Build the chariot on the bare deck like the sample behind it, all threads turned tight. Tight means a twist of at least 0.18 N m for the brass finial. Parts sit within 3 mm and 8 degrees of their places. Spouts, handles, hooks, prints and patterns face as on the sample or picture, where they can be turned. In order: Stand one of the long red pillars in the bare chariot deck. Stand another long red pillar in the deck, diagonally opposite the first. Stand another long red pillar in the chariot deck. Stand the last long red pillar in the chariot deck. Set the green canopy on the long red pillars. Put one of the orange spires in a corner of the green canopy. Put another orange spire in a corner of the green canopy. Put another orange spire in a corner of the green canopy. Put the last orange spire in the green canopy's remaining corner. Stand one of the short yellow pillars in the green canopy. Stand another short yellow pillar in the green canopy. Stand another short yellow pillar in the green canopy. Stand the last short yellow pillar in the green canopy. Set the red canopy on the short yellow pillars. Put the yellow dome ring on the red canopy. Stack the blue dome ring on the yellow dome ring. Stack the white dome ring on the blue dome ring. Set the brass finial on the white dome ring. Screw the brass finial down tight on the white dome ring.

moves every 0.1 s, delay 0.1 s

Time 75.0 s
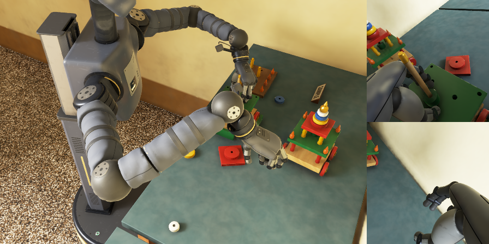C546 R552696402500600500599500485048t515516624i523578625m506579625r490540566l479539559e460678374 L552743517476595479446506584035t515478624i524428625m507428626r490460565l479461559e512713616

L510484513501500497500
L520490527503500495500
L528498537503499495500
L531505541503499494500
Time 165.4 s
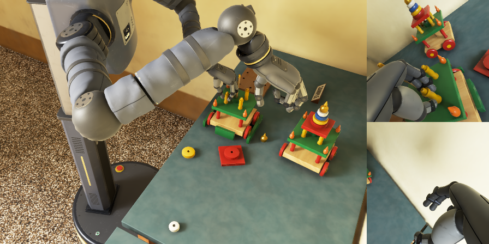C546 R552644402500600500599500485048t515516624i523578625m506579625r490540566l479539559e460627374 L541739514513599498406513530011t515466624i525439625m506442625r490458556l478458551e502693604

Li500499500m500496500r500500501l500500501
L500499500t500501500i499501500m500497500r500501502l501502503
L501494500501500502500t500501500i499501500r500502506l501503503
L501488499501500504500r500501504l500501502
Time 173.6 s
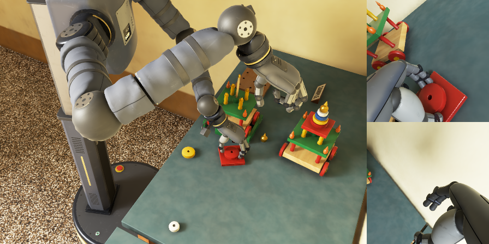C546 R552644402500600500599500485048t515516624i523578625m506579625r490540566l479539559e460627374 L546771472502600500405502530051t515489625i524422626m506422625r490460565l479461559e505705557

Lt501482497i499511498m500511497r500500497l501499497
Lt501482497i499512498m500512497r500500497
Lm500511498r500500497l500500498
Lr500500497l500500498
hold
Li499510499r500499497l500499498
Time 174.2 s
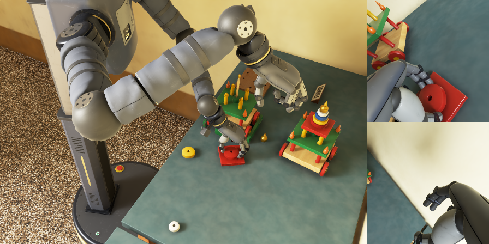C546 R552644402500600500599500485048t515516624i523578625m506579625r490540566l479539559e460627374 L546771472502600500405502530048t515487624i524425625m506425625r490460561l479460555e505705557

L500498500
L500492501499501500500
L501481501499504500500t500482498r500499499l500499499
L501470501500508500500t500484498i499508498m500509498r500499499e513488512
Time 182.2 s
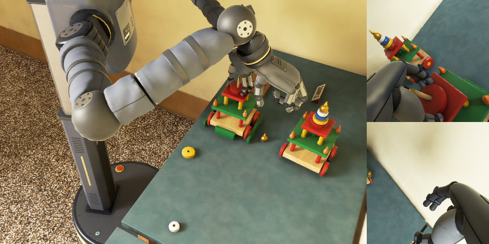C546 R552644402500600500599500485048t515516624i523578625m506579625r490540566l479539559e460627374 L552730516501600498440502580054t515491624i524422625m507422625r489457556l478458551e509677611

Lt499507500r501503505l501502505
Lr500501506l501501503
Lm500499500
L499501500t500497500r500500504l501501504
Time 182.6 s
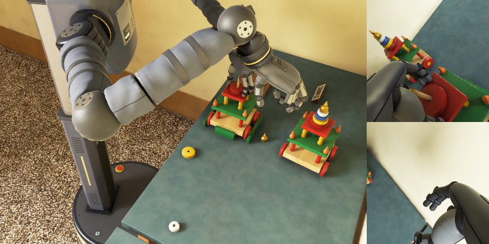C546 R552644402500600500599500485048t515516624i523578625m506579625r490540566l479539559e460627374 L552730516501600498440502580068t515498624i524414625m507414625r490460563l478460556e509677611

L499499500t500493500i499502500m500502500
L500494500t501485500i499506500m500506500r500500499l501500500
L500487500t501480499i499509500m500509499r500500497l501500497
L500476499t500502500i500497500m500497500r500500501l500500501
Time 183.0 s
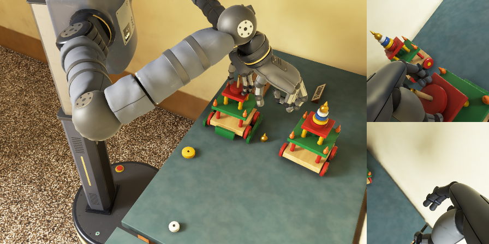C546 R552644402500600500599500485048t515516624i523578625m506579625r490540566l479539559e460627374 L552728516501600498440502580055t515488624i523418625m507418625r490460564l479461558e509677611

L501463497500499499500t499508500r500500502l500500502
L500454494t500510500l500500502
L500450489500499500500t500504500r500500501l500500501
L498453478
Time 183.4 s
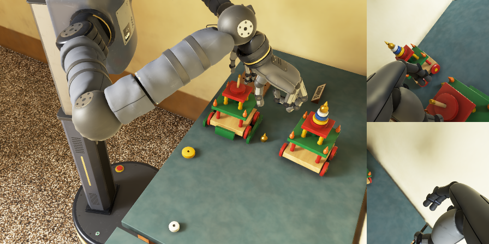C546 R552644402500600500599500485048t515516624i523578625m506579625r490540566l479539559e460627374 L552714515502600498439502579063t515492624i523414625m507414625r490460565l479461559e512672611

L495462466500499500500
L490480457e525495463
L484502453500499500500
L479521457500499500500
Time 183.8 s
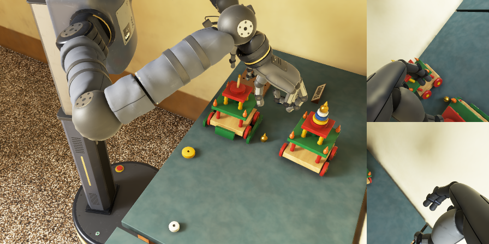C546 R552644402500600500599500485048t515516624i523578625m506579625r490540566l479539559e460627374 L549699499502600498438502578064t515493625i523414625m507414625r490460566l479461559e522668600

L475532463500499500500
L473538470499498500500
L472541476
L471543480
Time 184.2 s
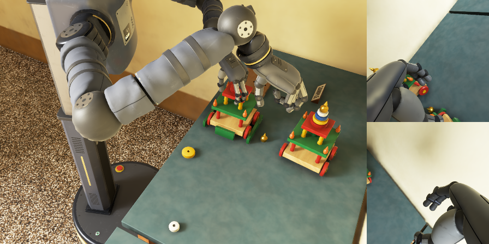C546 R552644402500600500599500485048t515516624i523578625m506579625r490540566l479539559e460627374 L540711485501600498436502577064t515493625i523414625m507414625r490460566l479461559e524677585

L470544483500499500500
L469544487e485526487
L469545490500499499500e483525490
L470546493
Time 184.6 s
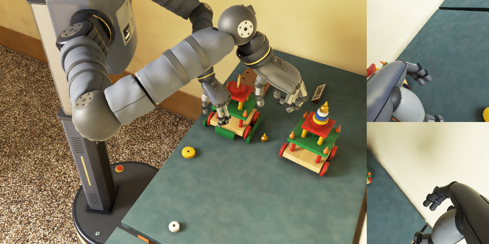C546 R552644402500600500599500485048t515516624i523578625m506579625r490540566l479539559e460627374 L525732477501600498435502576064t515493625i523414625m507414625r490460566l479461559e518690577

L469546495500499500500
L471547498
L473549500499499500500e476522499
L479547501e479518499
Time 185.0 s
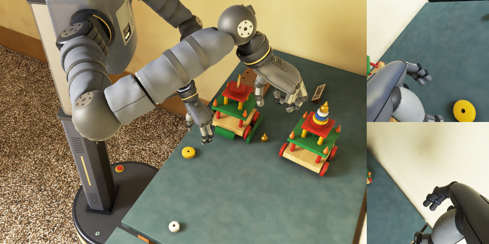C546 R552644402500600500599500485048t515516624i523578625m506579625r490540566l479539559e460627374 L512753475502600498434502575064t515493625i523414625m507414625r490460566l479461559e508701575

L486542501500499500500e482515498
L492528501500499500500e487510498
L497512501e494504500
hold
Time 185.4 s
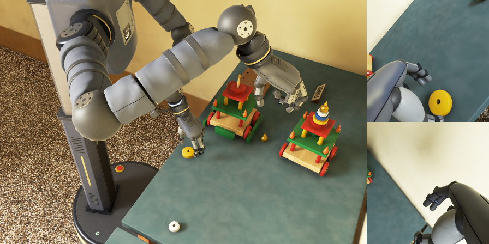C546 R552644402500600500599500485048t515516624i523578625m506579625r490540566l479539559e460627374 L507768475502600498433503574064t515493625i523414625m507414625r490460566l479461559e500708574

hold
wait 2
L498501501
L496504502
L497510502
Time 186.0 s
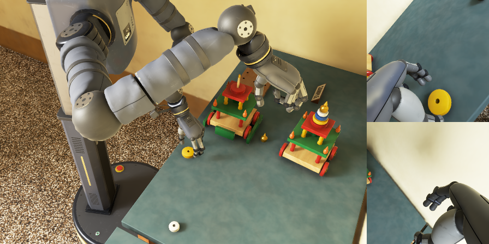C546 R552644402500600500599500485048t515516624i523578625m506579625r490540566l479539559e460627374 L507768475502600498433503574064t515493625i523414625m507414625r490460566l479461559e500708574

L499514501
L500513501
L500509500
L500505500
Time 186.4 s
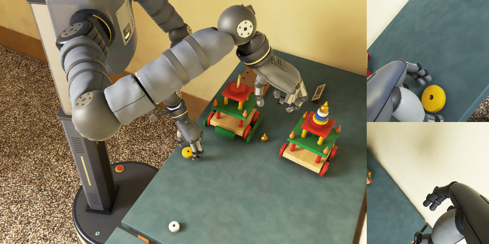C546 R552644402500600500599500485048t515516624i523578625m506579625r490540566l479539559e460627374 L506773476502600498433503574064t515493625i523414625m507414625r490460566l479461559e498709574

hold
hold
Lt501492500i500508500m500508500
Lt501488500i500512500m500512500
Lm500511500
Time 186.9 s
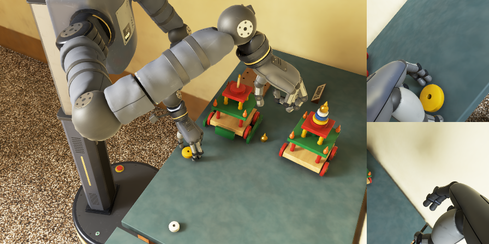C546 R552644402500600500599500485048t515516624i523578625m506579625r490540566l479539559e460627374 L505774476502600498433503574062t514493624i523416625m507416625r490460566l479461559e497710574

Lt500490500m500505500
Lt500497500
Lt501492499i500504499m500503499r500500498l500500498
Lt501486498i500507499m500506498r500500497l501500497
Lt501484498m499506498r500500497
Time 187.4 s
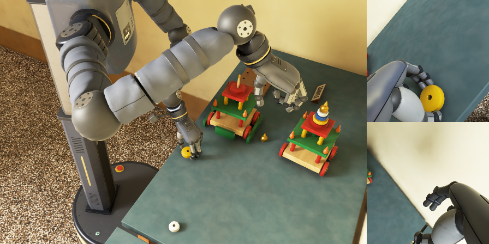C546 R552644402500600500599500485048t515516624i523578625m506579625r490540566l479539559e460627374 L505774476501600498433502574045t515486625i524426625m507425625r490460566l479461559e497710574

Lt501483497i499508499m499508498r500500497l501499497
L501501500i499508499r500500497
L501498500m500508498r500500497l500500498
L501493500r500500497l500500498
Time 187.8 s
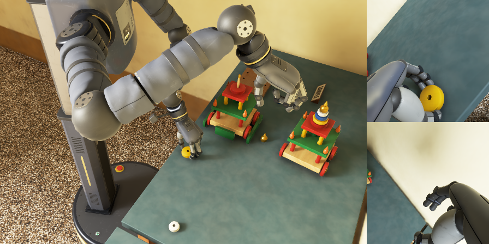C546 R552644402500600500599500485048t515516624i523578625m506579625r490540566l479539559e460627374 L505774476501600498433502574042t515484624i524427625m506427625r490460561l479460555e497710574

L502484501
L503475502i499508498r500499497l500499498e510493504
L505465504e514489506
L509458506e516486508
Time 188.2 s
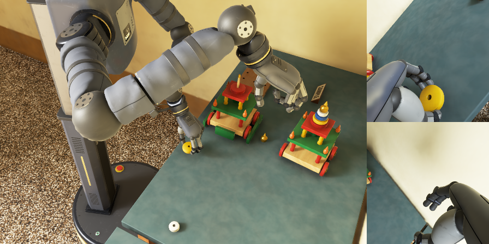C546 R552644402500600500599500485048t515516624i523578625m506579625r490540566l479539559e460627374 L506768476502600498433503574042t515484624i524427625m506427625r490460558l479460553e499708575

L513454508r500499499l500499499e518483509
L515454510e519481510
L518455512e519479511
L520456514r499499499e518478513
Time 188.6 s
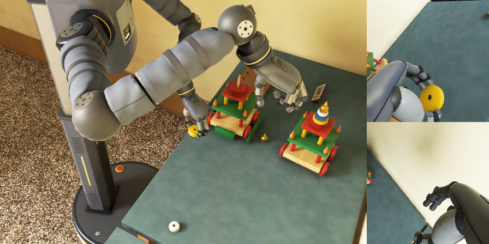C546 R552644402500600500599500485048t515516624i523578625m506579625r490540566l479539559e460627374 L511749479502600498433503574042t515484624i524427625m506427625r490459557l478459551e507701579

L523457515e517476514
L525459517e516475515
L527461518e515474517
L529464519e512473519
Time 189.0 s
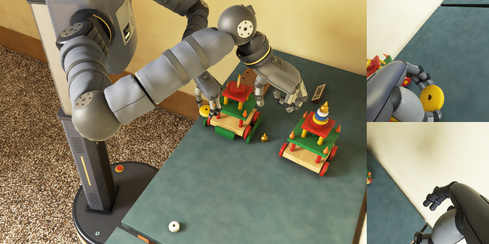C546 R552644402500600500599500485048t515516624i523578625m506579625r490540566l479539559e460627374 L521730486502600498433503574042t515484624i524427625m506427625r490458556l478459551e514691586

L531466521e509473520
L533469522e506474521
L535473523e504475522
L537477525e501477522
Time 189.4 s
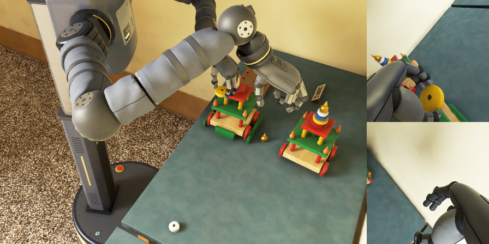C546 R552644402500600500599500485048t515516624i523578625m506579625r490540566l479539559e460627374 L535715495502600498433503574042t515484624i524427625m506427625r490458556l478459551e519679595

L539484526e497482521
L540490527e496483519
L536497524
L528503519
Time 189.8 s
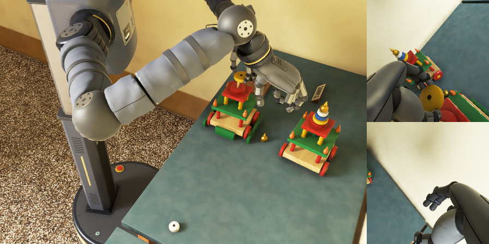C546 R552644402500600500599500485048t515516624i523578625m506579625r490540566l479539559e460627374 L553707507502600498433503574042t515484624i524427625m506427625r490458556l478459551e518670604

L516503511500499499500
hold
hold
hold
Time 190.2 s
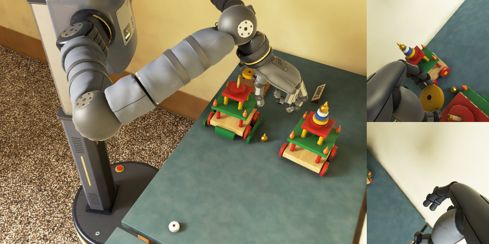C546 R552644402500600500599500485048t515516624i523578625m506579625r490540566l479539559e460627374 L559708511502600498433503574042t515484624i524427625m506427625r490458556l478459551e517669607

hold
hold
L488501508
L477502515
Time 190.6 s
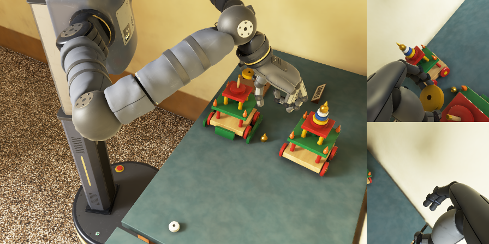C546 R552644402500600500599500485048t515516624i523578625m506579625r490540566l479539559e460627374 L559708511502600498433503574042t515484624i524427625m506427625r490458556l478459551e517669607

L480503514
L488504508
L496504503
L500504500
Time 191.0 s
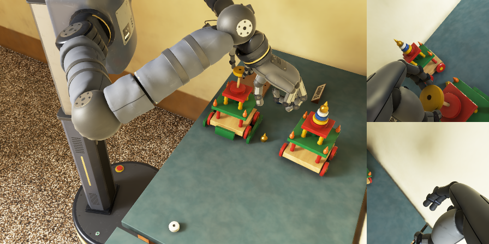C546 R551644402500600500599500485048t515516624i523578625m506579625r490540566l479539559e460627374 L551710517503600498433504574042t515484624i524427625m506427625r490458556l478459551e512669613

hold
hold
hold
hold
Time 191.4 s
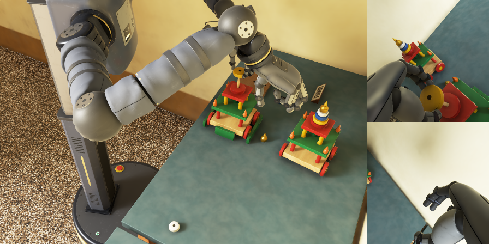C546 R552644402500600500599500485048t515516624i523578625m506579625r490540566l479539559e460627374 L552711516502600498433503574042t515484624i524427625m506427625r490458556l478459551e512669613

hold
L500502500
L500504500
L500505500
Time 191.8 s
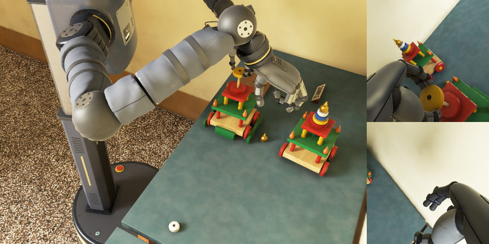C546 R552644402500600500599500485048t515516624i523578625m506579625r490540566l479539559e460627374 L552711516503600498433503574042t515484624i524427625m506427625r490458556l478459551e512669613

L500505500
L499506500
L499506500
L500506500
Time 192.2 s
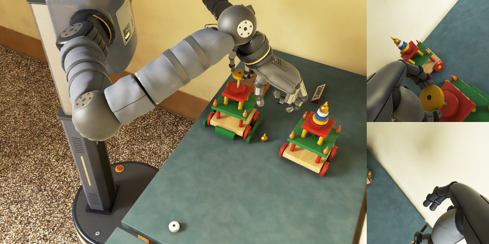C546 R552644402500600500599500485048t515516624i523578625m506579625r490540566l479539559e460627374 L551713516502600498433503574042t515484624i524427625m506427625r490458556l478459551e511671613

L500505500
L500505500
L500505500
hold
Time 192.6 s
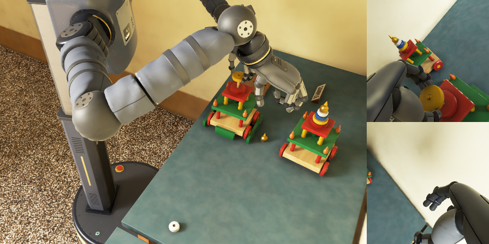C546 R552644402500600500599500485048t515516624i523578625m506579625r490540566l479539559e460627374 L552716516502600498433503574042t515484624i524427625m506427625r490458556l478459551e511672613

L500501501
hold
hold
L500507500
L500514500
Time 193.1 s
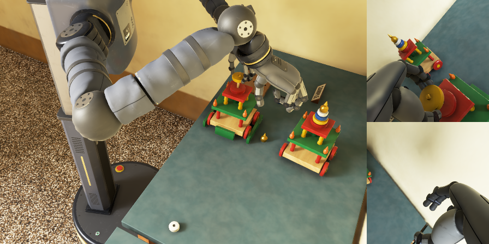C546 R552644402500600500599500485048t515516624i523578625m506579625r490540566l479539559e460627374 L552717517503600498433503574042t515484624i524427625m506427625r490458556l478459551e510672613

L500517500
L500516500
L499513500
L499510500
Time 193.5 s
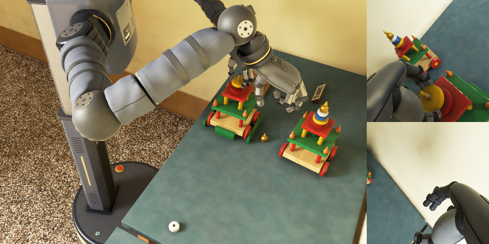C546 R552644402500600500599500485048t515516624i523578625m506579625r490540566l479539559e460627374 L552723516502600498433503574042t515484624i524427625m506427625r490458556l478459551e509675612

L500507500
L500504500
L500502500
hold
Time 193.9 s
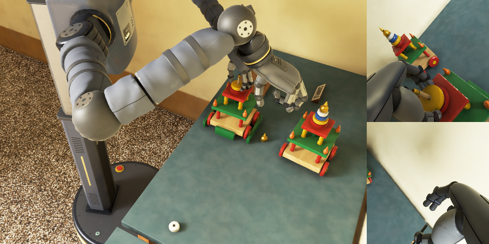C546 R552644402500600500599500485048t515516624i523578625m506579625r490540566l479539559e460627374 L552726516503600498433503574042t515484624i524427625m506427625r490458556l478459551e509676612

hold
L500500500
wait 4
L500500500
hold
hold
Lt500488499i499506499m501505499r500499500
L500501500t500497500i500502500m500502500r500499500
L500502500t500501500i500499500m500499500r500501500
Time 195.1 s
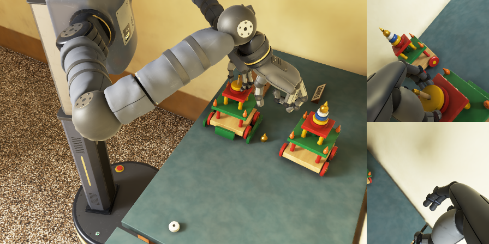C546 R552644402500600500599500485048t515516624i523578625m506579625r490540566l479539559e460627374 L552726516502600498433503574042t515484624i524427625m506427625r490458556l478459551e509676612

Lt500502500i500498500m499498500r500501500
Lt500503500i500496500m500496500
Lt500504500i500495500m500495500
Lt500504500i500493500m500492500r500502503l501502503
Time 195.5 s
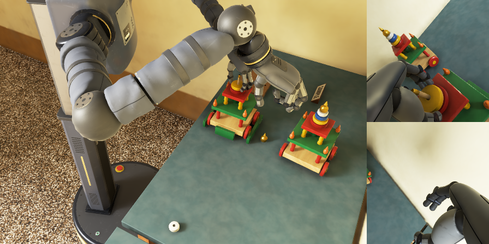C546 R552644402500600500599500485048t515516624i523578625m506579625r490540566l479539559e460627374 L552726516503600498433503574046t514487624i524425625m506425625r490458556l478459551e509676612

Lt501502500i500494500r500501506l501502506
Lt501500500l500500504
Lr500500503l500500502
Lr500500502l500500502
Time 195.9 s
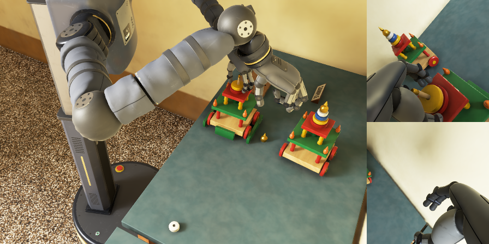C546 R552644402500600500599500485048t515516624i523578625m506579625r490540566l479539559e460627374 L552727516502600498433503574058t515490624i524418625m506417625r490460561l479461555e509676612

L500498500r500500502
L500496500r500500502l500500502
L500490500r500500502
L503486502500499500500r500500502l500500501
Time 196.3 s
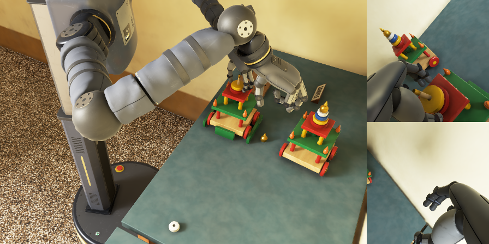C546 R552644402500600500599500485048t515516624i523578625m506579625r490540566l479539559e460627374 L552725516502600498432503574058t515490624i524417625m506416625r490460564l478460558e509676612

L515487510500495500500
L528491519500491500500
L538498525500489500500l501501501
L543506527500488500500
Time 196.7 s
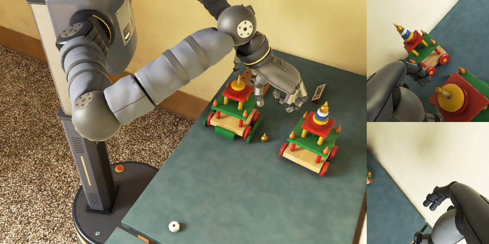C546 R552644402500600500599500485048t515516624i523578625m506579625r490540566l479539559e460627374 L560720522503600498426503567058t515490624i524417625m506416625r490460566l478460559e509673613

L543514527500488500500
L541520526500489500500
L539526525500489500500
L537530523500488500500
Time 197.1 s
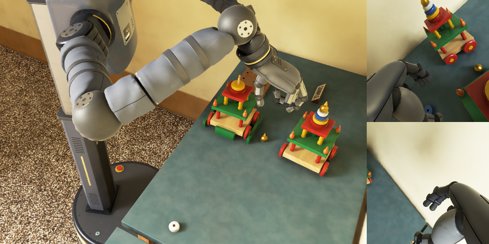C546 R552644402500600500599500485048t515516624i523578625m506579625r490540566l479539559e460627374 L577726532502600498417503555058t515490624i524417625m506416625r490460566l479461560e510674613

L534533522500488499500e505509488
L532536521500489499500
L530539519500489499500
L528542517501488499500
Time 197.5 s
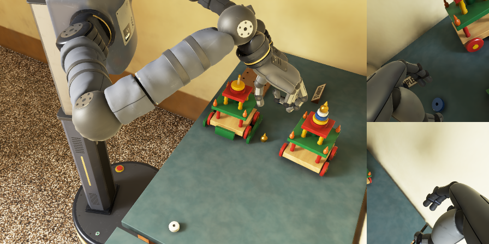C546 R552644402500600500599500485048t515516624i523578625m506579625r490540566l479539559e460627374 L594742543502600499408503538058t515490624i524417625m506416625r490460566l479461560e512678607

L525545515501488500500
L521545513500489500500
L515542510500489499500
L510534506500489499500
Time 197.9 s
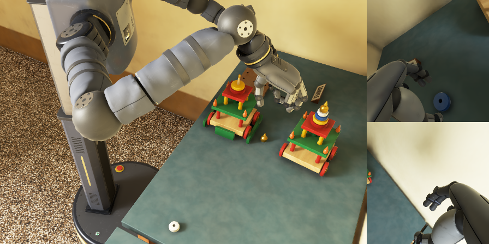C546 R552644402500600500599500485048t515516624i523578625m506579625r490540566l479539559e460627374 L604761550502600499402502521058t515490624i524417625m506416625r490460566l479461560e514685596

L505519502
L501506500501498499500
hold
hold
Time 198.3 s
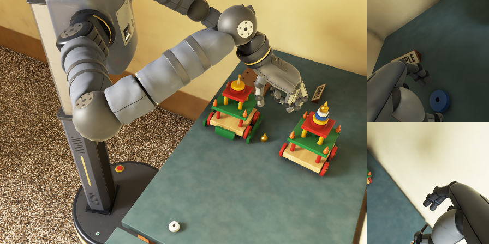C546 R552644402500600500599500485048t515516624i523578625m506579625r490540566l479539559e460627374 L606768551503600500401503513058t515490624i524417625m506416625r490460566l479461560e515689588

L498508499t500495500i500505500m500505500
L498517499t500488500i500512500m500512500
L498516499t500488500i500512500m500512500
L499510499t500499500i500501500m501500500
